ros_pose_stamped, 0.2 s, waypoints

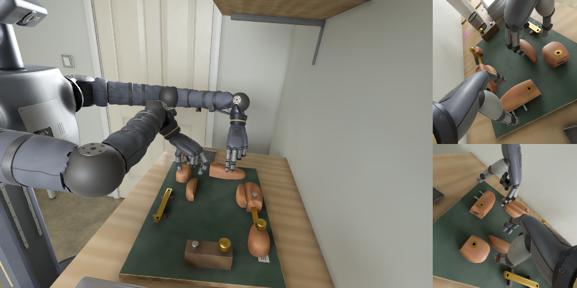R 510 97 82, 1 -1 -100, 100 -4 1, 57, tips 15 11 124, 24 83 125, 7 83 125, -10 39 64, -21 39 57. L 647 189 82, 0 17 -98, -2 98 17, 90, tips 15 6 124, 23 -100 126, 6 -99 125, -10 -40 66, -21 -39 60. Base. Camera 616 -517 461, -3 91 -41, 99 7 8
right_pose: {position: {x: 0.5104, y: 0.0971, z: 0.0816}, orientation: {x: 0.722, y: 0.692, z: 0.001, w: 0.009}}
right_gripper: {position: 0.0570}
right_thumb: {thumb_x: 0.0149, thumb_y: 0.0111, thumb_z: 0.1245}
right_index: {index_x: 0.0237, index_y: 0.0830, index_z: 0.1255}
right_middle: {middle_x: 0.0067, middle_y: 0.0832, middle_z: 0.1255}
right_ring: {ring_x: -0.0098, ring_y: 0.0393, ring_z: 0.0638}
right_little: {little_x: -0.0215, little_y: 0.0393, little_z: 0.0574}
left_pose: {position: {x: 0.6467, y: 0.1894, z: 0.0824}, orientation: {x: 0.008, y: -0.996, z: -0.087, w: 0.002}}
left_gripper: {position: 0.0900}
left_thumb: {thumb_x: 0.0153, thumb_y: 0.0057, thumb_z: 0.1244}
left_index: {index_x: 0.0233, index_y: -0.0995, index_z: 0.1258}
left_middle: {middle_x: 0.0058, middle_y: -0.0991, middle_z: 0.1253}
left_ring: {ring_x: -0.0097, ring_y: -0.0399, ring_z: 0.0663}
left_little: {little_x: -0.0212, little_y: -0.0389, little_z: 0.0596}
base: {forward: 0.0000, left: 0.0000, turn_left: 0.000}

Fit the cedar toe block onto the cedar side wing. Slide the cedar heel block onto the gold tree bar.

right_pose: {position: {x: 0.4870, y: 0.1300, z: 0.0825}, orientation: {x: 0.740, y: 0.672, z: 0.000, w: 0.004}}
right_gripper: {position: 0.0621}
right_thumb: {thumb_x: 0.0148, thumb_y: 0.0082, thumb_z: 0.1244}
right_index: {index_x: 0.0238, index_y: 0.0854, index_z: 0.1254}
right_middle: {middle_x: 0.0066, middle_y: 0.0859, middle_z: 0.1254}
right_ring: {ring_x: -0.0098, ring_y: 0.0392, ring_z: 0.0653}
right_little: {little_x: -0.0209, little_y: 0.0395, little_z: 0.0586}
left_pose: {position: {x: 0.6465, y: 0.1898, z: 0.0826}, orientation: {x: 0.008, y: -0.996, z: -0.087, w: 0.001}}
left_gripper: {position: 0.0895}
left_thumb: {thumb_x: 0.0153, thumb_y: 0.0052, thumb_z: 0.1243}
left_index: {index_x: 0.0231, index_y: -0.0995, index_z: 0.1253}
left_middle: {middle_x: 0.0059, middle_y: -0.0989, middle_z: 0.1258}
left_little: {little_x: -0.0210, little_y: -0.0389, little_z: 0.0597}
base: {forward: -0.0001, left: 0.0000, turn_left: 0.000}
